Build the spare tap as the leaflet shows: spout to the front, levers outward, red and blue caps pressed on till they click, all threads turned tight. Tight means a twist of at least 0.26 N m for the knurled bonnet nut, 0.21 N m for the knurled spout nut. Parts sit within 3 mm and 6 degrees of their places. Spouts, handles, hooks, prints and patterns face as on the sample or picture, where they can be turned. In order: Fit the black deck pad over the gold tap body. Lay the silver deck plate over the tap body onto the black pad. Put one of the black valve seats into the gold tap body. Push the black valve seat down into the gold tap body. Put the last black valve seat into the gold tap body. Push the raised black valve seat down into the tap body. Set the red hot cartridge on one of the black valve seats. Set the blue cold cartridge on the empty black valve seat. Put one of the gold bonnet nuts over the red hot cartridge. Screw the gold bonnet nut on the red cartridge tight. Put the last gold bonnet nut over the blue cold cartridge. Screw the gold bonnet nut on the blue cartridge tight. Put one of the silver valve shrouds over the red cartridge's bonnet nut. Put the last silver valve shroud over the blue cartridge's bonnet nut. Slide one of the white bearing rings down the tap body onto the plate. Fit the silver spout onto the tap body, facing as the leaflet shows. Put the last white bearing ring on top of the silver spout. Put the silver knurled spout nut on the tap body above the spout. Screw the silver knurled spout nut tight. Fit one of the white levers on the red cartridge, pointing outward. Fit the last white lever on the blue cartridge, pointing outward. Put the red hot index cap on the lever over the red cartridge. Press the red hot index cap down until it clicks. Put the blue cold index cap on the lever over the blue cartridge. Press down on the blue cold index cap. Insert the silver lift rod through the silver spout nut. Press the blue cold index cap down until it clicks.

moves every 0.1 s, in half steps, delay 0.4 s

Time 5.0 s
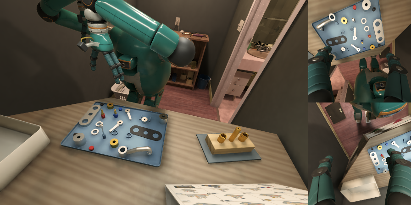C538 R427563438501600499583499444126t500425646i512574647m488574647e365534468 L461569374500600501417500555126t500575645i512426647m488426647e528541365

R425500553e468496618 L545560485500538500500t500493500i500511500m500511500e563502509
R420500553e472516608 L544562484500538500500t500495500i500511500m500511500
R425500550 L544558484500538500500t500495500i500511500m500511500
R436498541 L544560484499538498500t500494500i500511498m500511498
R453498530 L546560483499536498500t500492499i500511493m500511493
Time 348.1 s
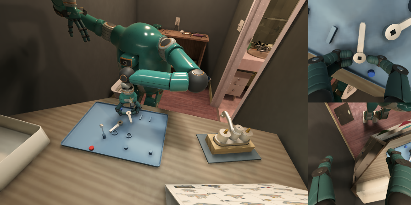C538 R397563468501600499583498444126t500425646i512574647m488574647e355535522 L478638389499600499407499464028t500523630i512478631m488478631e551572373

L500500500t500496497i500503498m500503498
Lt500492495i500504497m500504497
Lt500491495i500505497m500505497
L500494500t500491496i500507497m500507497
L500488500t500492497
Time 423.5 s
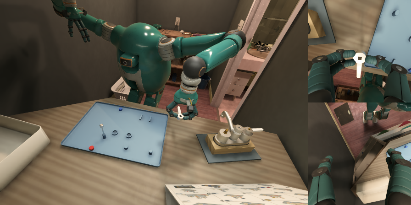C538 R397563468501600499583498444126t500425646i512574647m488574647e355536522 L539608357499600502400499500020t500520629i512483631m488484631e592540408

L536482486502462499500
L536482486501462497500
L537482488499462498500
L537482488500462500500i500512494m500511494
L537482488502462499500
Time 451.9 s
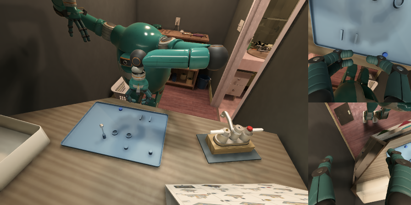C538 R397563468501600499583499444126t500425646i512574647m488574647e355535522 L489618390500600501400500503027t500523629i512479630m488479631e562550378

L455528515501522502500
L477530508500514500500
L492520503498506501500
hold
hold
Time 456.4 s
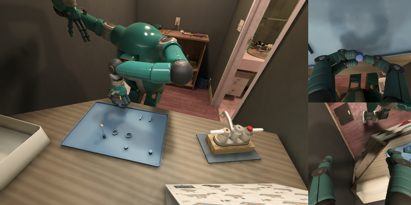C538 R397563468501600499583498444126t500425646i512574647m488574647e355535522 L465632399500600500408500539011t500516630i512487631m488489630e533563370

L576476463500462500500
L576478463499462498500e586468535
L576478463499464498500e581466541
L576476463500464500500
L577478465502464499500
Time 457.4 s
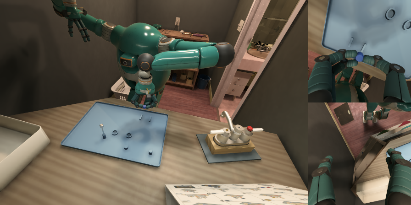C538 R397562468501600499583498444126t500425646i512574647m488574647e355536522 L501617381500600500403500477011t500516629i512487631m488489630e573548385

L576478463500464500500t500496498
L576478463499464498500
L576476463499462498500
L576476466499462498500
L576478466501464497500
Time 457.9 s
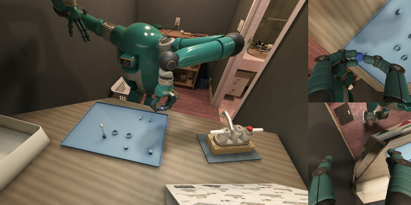C538 R397563468501600499583498444126t500425646i512574647m488574647e355536522 L522611371500600500417500445011t500516629i512487631m488489630e588542401

L576478463499464498500e516498528
L576478463499464498500
L577476465499464498500
L577478465499462498500
L576476463497462499500
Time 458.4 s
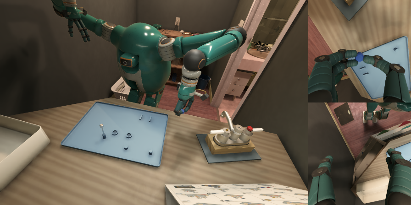C538 R397563468501600499583498444126t500425646i512574647m488574647e355536522 L542605361502600500441501419011t500516629i512487631m488489630e594538413

L576476463497464499500
L576478463499464498500
L574480464499462498500
L573490465499464498500
L568506468499466498500e499510487
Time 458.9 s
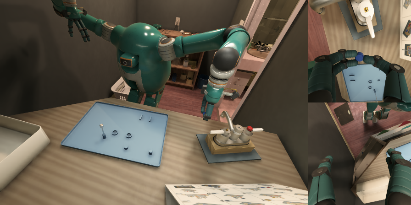C538 R397563468501600499583498444126t500425646i512574647m488574647e355536522 L563598351502600499473500404011t500516629i512487631m488489630e597537418

L542534480499474498500
L515554490497484499500
L503550498
L500532500500498500500
L498516501
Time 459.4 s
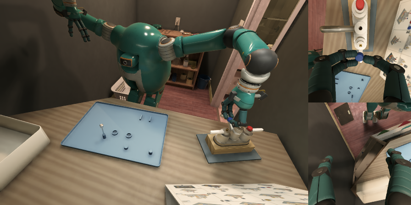C538 R397562468501600499583498444126t500425646i512574647m488574647e355535522 L582597342503600500506500400010t500516629i512487630m488489630e596537416

L498506501
hold
hold
hold
hold
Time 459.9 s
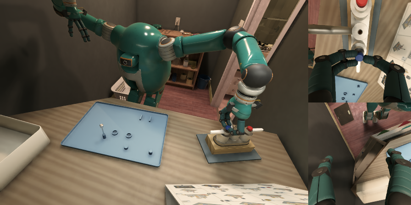C538 R397563468501600499583498444126t500425646i512574647m488574647e355535522 L583606341503600500511499401010t500516629i512487630m488489630e596538415

Lt500496499i500506497
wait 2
L502504499503500498500
L503508501507500496500
L501508502
L500506500
L500504500
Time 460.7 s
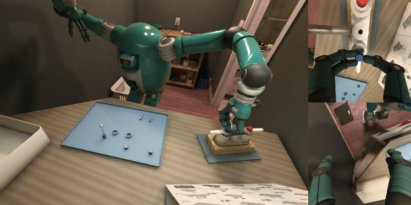C538 R397563468501600499583498444126t500425646i512574647m488574647e355535522 L583606341503600500511499401010t500516630i512487631m488489630e596538415

L500504500
L500506500
L500506500
hold
hold
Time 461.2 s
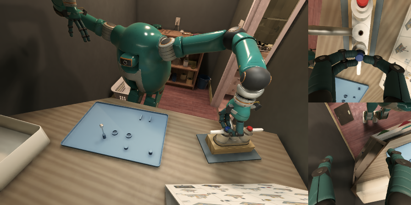C538 R397563468501600499583498444126t500425646i512574647m488574647e355535522 L584608341505600503511502401010t500516630i512487631m488489630e595539413

hold
hold
hold
Lt500498499i500503498m500501500
Lt500500499i500501500m500501500
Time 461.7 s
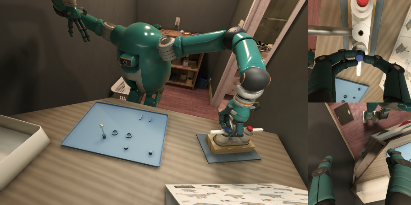C538 R397563468501600499583498444126t500425646i512574647m488574647e355535522 L584609341505600502511502401010t500516630i512487630m488489630e595539413

Lt500502500i500498500m500498500
Lt500503500i500497500m500497500
Lt500504500i500496500m500495500
Lt500504500i500495500m500492500
Lt500502500m500494500
hold
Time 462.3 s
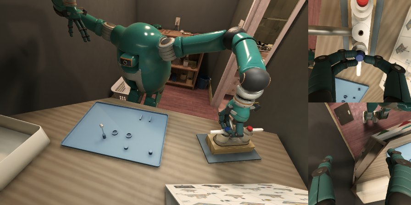C538 R397563468501600499583498444126t500425646i512574647m488574647e355535522 L584609341505600503511502401013t500517629i512486630m488489630e595539413

hold
Lt500499500
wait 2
L500488500
L499478503498500504500
L500480514497500507500
L498490527497500507500
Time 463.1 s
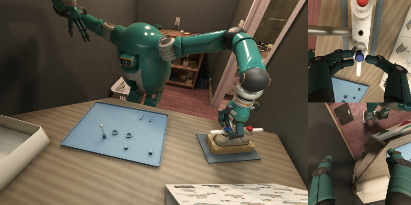C538 R397562468501600499583498444126t500425646i512574647m488574647e355535522 L584609341505600503511502401023t500521629i512481630m488481630e595539413

L497502525498500504500
L498510515498500504500
L499514506
L501512502
L501514502
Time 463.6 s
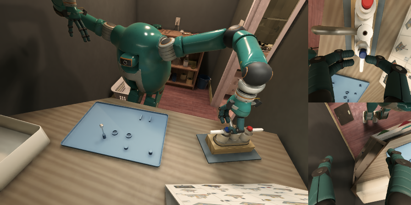C538 R397562468501600499583498444126t500425646i512574647m488574647e355535522 L583605344501600501511501401022t500520630i512481630m488481630e597537417

L501516502
L501520502t500502502
L501522502t500502503
L501524502t500503505
L500526504
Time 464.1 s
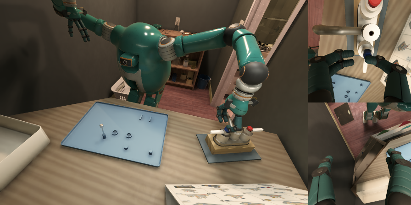C538 R397563468501600499583498444126t500425646i512574647m488574647e355535522 L583607346499600499511499401022t500519628i512481630m488481630e598536420

Lt500504507
L500524504
Lt500504508
Lt500505509
L500520504t500506510
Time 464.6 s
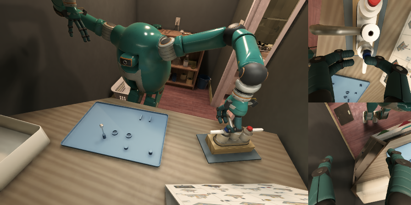C538 R396563468501600499583498444126t500425646i512574647m488574647e355535522 L583608346499600497511497401021t500519625i512481630m488481630e598536420

L500504504
L500482504t500506506
L491454501t500501501i500502500m500502500e502504499
L476432499i500501500m500500501
L442450502i500500501
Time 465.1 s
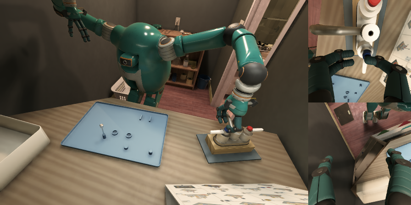C538 R396563468501600499583498444126t500425646i512574647m488574647e355535522 L583607346500600497511497401021t500519626i512481630m488481630e598536420

L410484503i500499500m500499500
L393504500
L390510499
L391510501
L392510503
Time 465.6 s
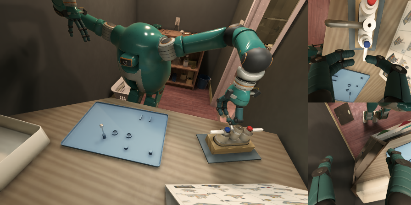C538 R397562468501600499583498444126t500425646i512574647m488574647e355535522 L577596347500600499511499401022t500521630i512482631m488481631e597536419

L391510504
L391510501
L391510501
L392510503
L392510503e442518440
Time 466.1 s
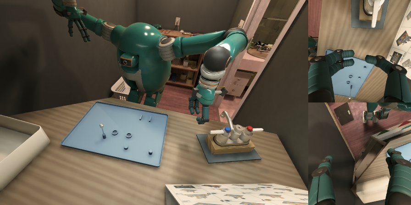C538 R397562468501600499583498444126t500425646i512574647m488574647e355535522 L548598347500600500511500401023t500521630i512481630m488481631e592539408

L391510501
L391508501
L392510503
L392510503
L392510503
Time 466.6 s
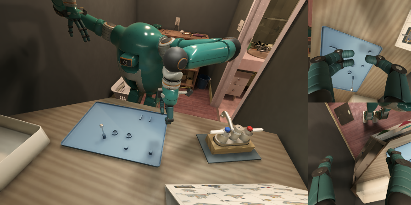C538 R397562468501600499583498444126t500425646i512574647m488574647e355535522 L518600348500600500511500401023t500521630i512481630m488481631e579545391

L392510503
L392510503
L392510503
L395510503e408504486
L407512503498500501500e416504492
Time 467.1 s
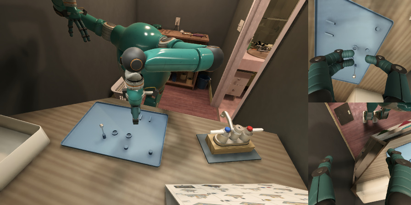C538 R397562468501600499583498444126t500425646i512574647m488574647e355535522 L488603349501600500510500401023t500521630i512481630m488481631e558550376

L422514500
L448522500
L474524500
L491518501
hold
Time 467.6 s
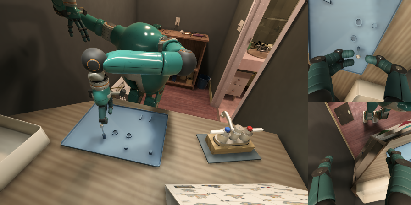C538 R397562468501600499583498444126t500425646i512574647m488574647e355535522 L460605349501600500511500401023t500521630i512481630m488481631e532553371

L500500500
hold
hold
L502514499
L503530498
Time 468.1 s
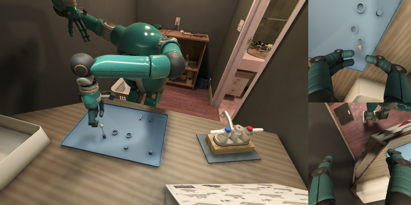C538 R397562468501600499583498444126t500425646i512574647m488574647e355535522 L452610350500600500511500401023t500521630i512481630m488481631e524556370

L504540500
L503540501
L500532500
L500522500
L500510500
hold
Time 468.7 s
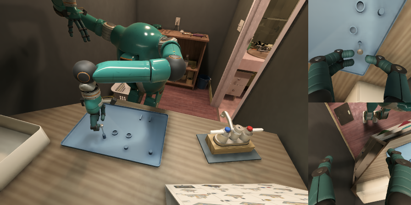C538 R397563468501600499583498444126t500425646i512574647m488574647e355535522 L453616349500600500511500401023t500521630i512481630m488481631e525558370

hold
Lt500495500i500505500m500505500
hold
Lt500495500i500505500m500505500
Lt500496500i500505500m500505500
Li500505500m500505500
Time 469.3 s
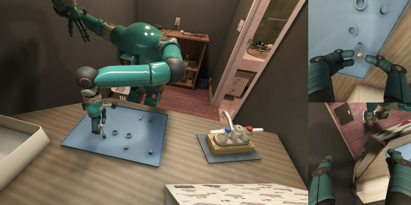C538 R397562468501600499583498444126t500425646i512574647m488574647e355535522 L453620349500600500511500401022t500520630i512481630m488481631e525561370

Lt500497499i500505500m500505500
Lt500502499i500499500m500505500
Lm500505500
Lm500505500
Lt500497499i500503499m500500499
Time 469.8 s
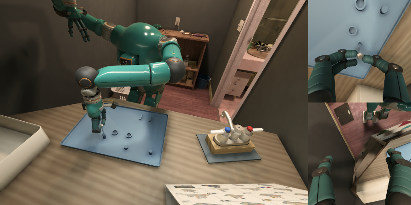C538 R397562468501600499583498444126t500425646i512574647m488574647e355535522 L453620349500600500511500401009t500514630i512488631m488489631e525561370

Lt500496499i500504499m500500499
Lm500499499
L500498500
L500494500i500503499
L500480500
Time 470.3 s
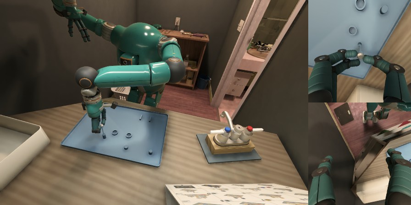C538 R397563468501600499583498444126t500425646i512574647m488574647e355535522 L453620349500600500511500401007t500515629i512488631m488494630e525560370

L500464500
L500460500
L500472500
L500484500
hold
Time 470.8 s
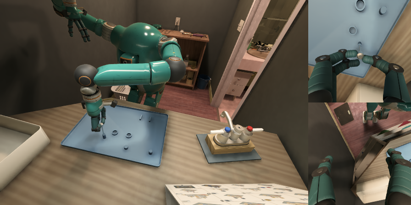C538 R397563468501600499583498444126t500425646i512574647m488574647e355535522 L453617349500600500511500401006t500514629i512488631m488493630e525560370

Lt500497499i500504498
hold
hold
hold
hold
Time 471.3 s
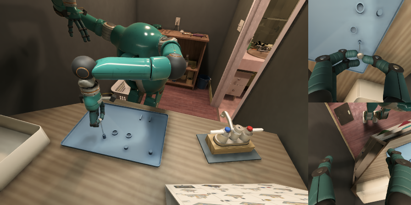C538 R397563468501600499583498444126t500425646i512574647m488574647e355535522 L453612349500600500511500401006t500514629i512488631m488493630e525557370

L513484499m500501500
L529468498
L557466497501500502500
L583474497
L602478496
L608480497
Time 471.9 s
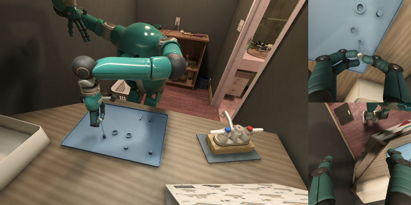C538 R397563468501600499583498444126t500425646i512574647m488574647e355535522 L454611349500600500511500401006t500514630i512488631m488493630e526556370

L608480495
L608478495
L609478496499500498500
L611478495
L611478495
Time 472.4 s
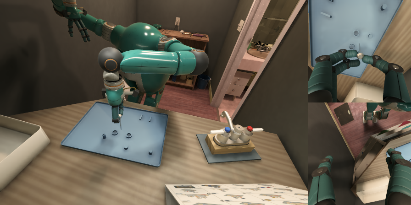C538 R397562468501600499583498444126t500425646i512574647m488574647e355535522 L477603348499600500511500401005t500514630i512488631m488494630e548552373

L608478495
L610480494
L611478495
L609478496
L609478496501500497500
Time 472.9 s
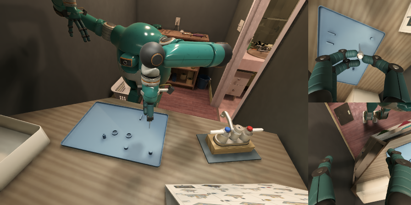C538 R397563468501600499583498444126t500425646i512574647m488574647e355535522 L507597347499600499510499401005t500514630i512488631m488494630e572547385

L610478494
L610478494
L611478495e530488550
L609478496e525494543
L609478496499500498500e521496536
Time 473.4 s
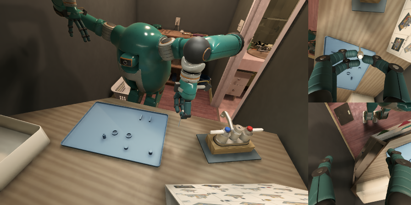C538 R397563468501600499583498444126t500425646i512574647m488574647e355535522 L537592345500600499511499401005t500514630i512488631m488494630e588541401

L609480496
L608480495
L604482495
L590492497
L570506498
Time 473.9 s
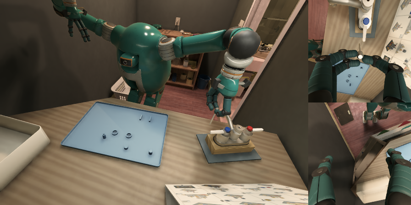C538 R397562468501600499583498444126t500425646i512574647m488574647e355535522 L567585344500600499510499401005t500514630i512488631m488494630e595538413

L541518497
L516524499
L504516500
hold
hold
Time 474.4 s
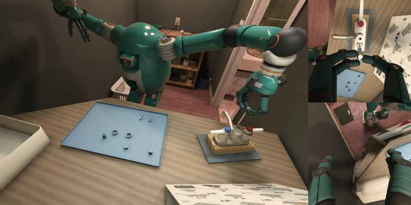C538 R397563468501600499583498444126t500425646i512574647m488574647e355535522 L592583343500600499510499401005t500514630i512488631m488494630e597537417

hold
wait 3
L497504499
L497508499
L499510498
L500510500
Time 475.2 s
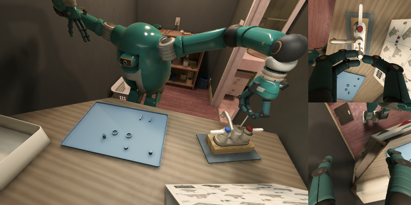C538 R397563468501600499583498444126t500425646i512574647m488574647e355535522 L595586343501600499511499401005t500514630i512488631m488494630e597537418

L500514500
L500516500
L500522500
L500528500
L500530500
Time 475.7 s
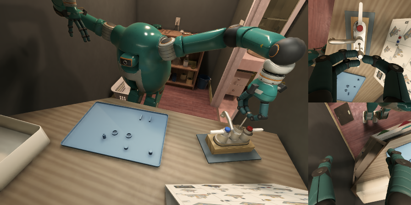C538 R397563468501600499583498444126t500425646i512574647m488574647e355535522 L594588342501600499511499401005t500514630i512488631m488494630e597537418

L500528500
L500526500
L500522500e503508501
L500516500
L500510500
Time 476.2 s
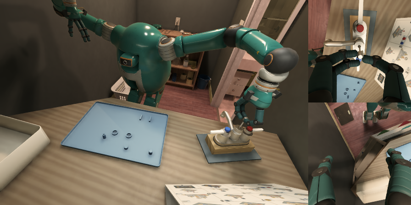C538 R397563468501600499583498444126t500425646i512574647m488574647e355535522 L594595343501600499511499401005t500514630i512488631m488494630e597537418

hold
L500502500
hold
L500502500
hold
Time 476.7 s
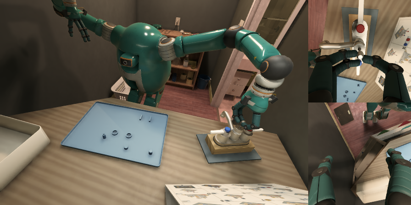C538 R397562468501600499583498444126t500425646i512574647m488574647e355535522 L594600342500600499511498401005t500514629i512488631m488494630e598538418

hold
Lt500498499i500503499
Lt500499500i500501500
Lt500501500i500499500m500499500
Lt500502500i500498500m500497500
Lt500504500i500497500m500496500
Lt500505500i500496500m500495500
Li500496500m500491501
Lt500501500
hold
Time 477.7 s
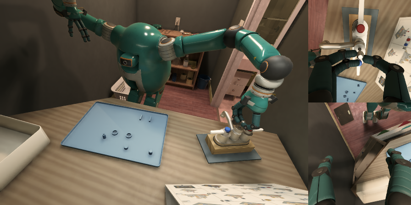C538 R397563468501600499583498444126t500425646i512574647m488574647e355535522 L594600343501600499511499401008t500515630i512487631m488493630e598538418

hold
hold
Lm500499500
hold
hold
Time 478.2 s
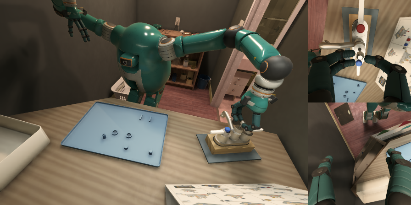C538 R397562468501600499583498444126t500425646i512574647m488574647e355535522 L594600343501600499511499401018t500519629i512482631m488484631e598538418

hold
L500480500t500508500i500492500m500492500
L498456501t500516502i500484502m500484502
L495436508t500518508i500477513m500477513
L491426515t500519514i500484512m500484513
L486428526i500492508
L481438534i500496504m500496504
L482456531e509500521
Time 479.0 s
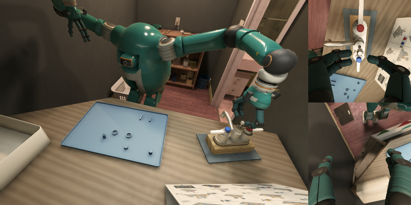C538 R397562468501600499583498444126t500425646i512574647m488574647e355535522 L594594343500600499511499401039t500529631i512472633m488473632e598537419

L485472524i500498501
L491486513
hold
L500500500
hold
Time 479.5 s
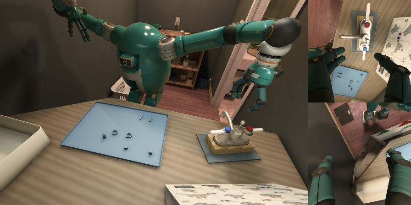C538 R397562468501600499583498444126t500425646i512574647m488574647e355535522 L590578350501600498510498401070t500544645i512457645m488457645e599536423

hold
L495504496t500495494i500509489m500508489
L489512490t500489488i500512485m500512485
L485534488t500488487i500511488m500511488
L484556486t500491491i500510495m500510494
L481572486i500510498m500510498
L480578484t500498498i500506499m500506499
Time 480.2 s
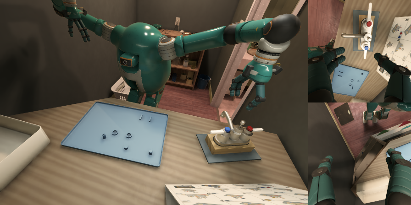C538 R397562468501600499583498444126t500425646i512574647m488574647e355535522 L589577351501600499510499401066t500543643i512460643m488460643e599536424

L485572488501500502500t500496500i500506500m500505500
L490562492t500495500i500504500m500504500
L495546496t500492500
L499532498t500496499i500500499m500501499
L500518500t500498500i500501500m500501500
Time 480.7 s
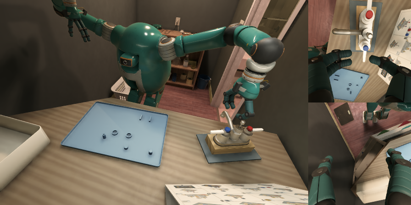C538 R397563468501600499583498444126t500425646i512574647m488574647e355535522 L584592347501600499511499401036t500529629i512477631m488476631e598536421

Lt500501500i500502500m500502500
Lt500498499i500504499m500504499
Lt500499500i500501500m500501500
Lt500498500i500499500m500499500
hold
